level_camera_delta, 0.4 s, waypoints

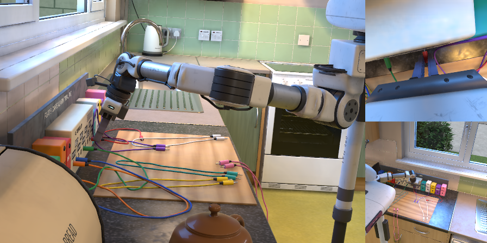R -215 396 1484, -37 93 0, -1 0 100, 10. Base. Camera 456, 1 22 98, 100 -7 0

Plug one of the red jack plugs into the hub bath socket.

R486500500500500501490 B500500500
